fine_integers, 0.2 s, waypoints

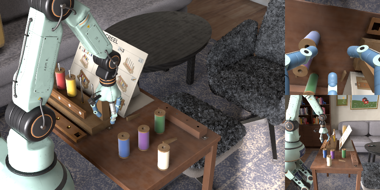R 304 30 173, 0 2 -100, 35 94 1, 58, tips 0 -37 147, 32 19 146, -32 19 146. Base. Camera -518 -1058 1229, 55 60 -58, 74 -68 0
30374,2992,17279,-5601,-30845,-236,5799,0,-3722,14654,3213,1863,14640,-3158,1855,14601,0,0,0

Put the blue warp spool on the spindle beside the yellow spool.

31507,-1585,16024,-5343,-30988,-60,5790,0,-3731,14653,3183,1851,14634,-3214,1851,14599,-5,-12,1
